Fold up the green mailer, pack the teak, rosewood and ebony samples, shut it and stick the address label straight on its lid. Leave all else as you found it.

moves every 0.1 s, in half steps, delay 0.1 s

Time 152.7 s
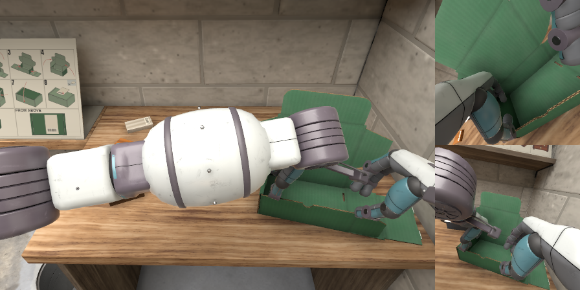C540 R564603336464590525526484595031t522532653i530584654m506584655e565599191 L529622363472596502481496402019t524470633i526415635m509446593e426572314

Lt503500501
Lt502499500i500501500
L492524510509502499500t501499500
R500502504 L498518515509506499500t500496499i500503499m500500498
L503512519t501491497i501507497m500501496
L506504520509506499500t502487496i502511496
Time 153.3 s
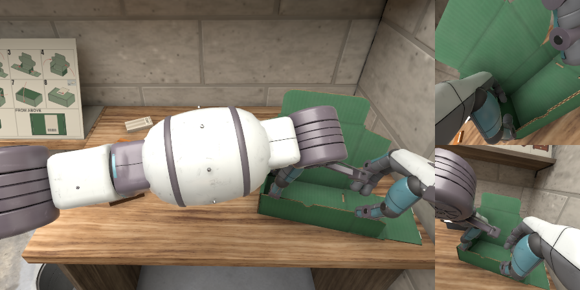C540 R564603336464590525526484595031t522532653i530584654m506584655e565599191 L529623365471596503479497402017t523469633i526417635m509446592e426571314

L508500516506506498500t502487496i502511496m500500496
L510498512503506498500t501489497i501509497m500500496
L502510506502504499500t501492498i501507498m500500496
L490522504t500495499i500504500m500500496
L489524502t499511505i498491506m500500504
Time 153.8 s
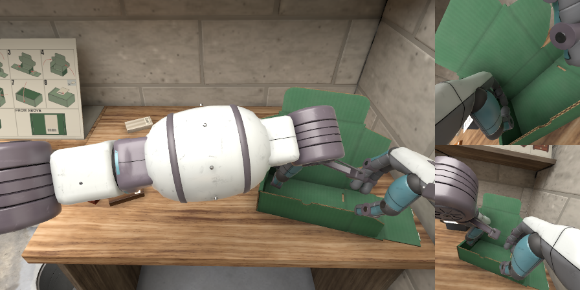C540 R564602337464590525526484595031t522532653i530584654m506584655e565599191 L530624368472596507475500403000t526451628i528432630m509446585e425571314

Lm500500505
Lt499510504
Lm500499505
L499504498i500499500
Le498496504
